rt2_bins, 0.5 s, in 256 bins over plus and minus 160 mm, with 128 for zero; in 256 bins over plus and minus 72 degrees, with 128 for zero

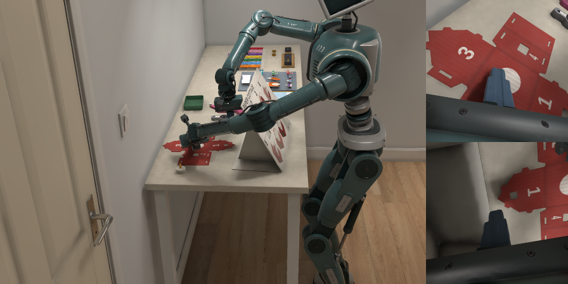R 460 16 936, -11 -1 -99, 99 2 -11, 0. L 624 34 859, 22 -76 -61, -93 -35 10, 0. Base. Camera 238 2010 1871, 13 -88 -45, -99 -13 -5

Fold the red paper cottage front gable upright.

0 115 128 73 128 132 128 254 133 129 124 128 128 133 255 128 128 128
